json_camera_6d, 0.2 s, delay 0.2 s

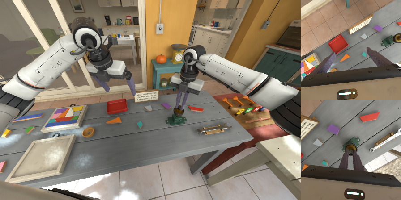R 157 33 531, 0 75 66, 82 37 -43, 16. L -145 -45 486, 7 48 88, 98 14 -16, 128. Base. Head 13 42. Camera 509, 0 -75 -67
{"right": {"position": [0.157, 0.033, 0.531], "rotation": [0.568, -0.544, 0.618, 0.823, 0.375, -0.427], "gripper": 0.016}, "left": {"position": [-0.145, -0.045, 0.486], "rotation": [0.196, -0.867, 0.457, 0.978, 0.139, -0.157], "gripper": 0.128}, "base": [0.000, 0.000, 0.000], "head": [0.227, 0.730]}

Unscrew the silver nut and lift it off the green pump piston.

{"right": {"position": [0.156, 0.032, 0.533], "rotation": [-0.255, -0.639, 0.726, 0.967, -0.168, 0.191], "gripper": 0.011}, "left": {"position": [-0.146, -0.045, 0.487], "rotation": [0.196, -0.867, 0.458, 0.978, 0.138, -0.157], "gripper": 0.128}, "base": [0.000, 0.000, 0.000], "head": [0.226, 0.729]}
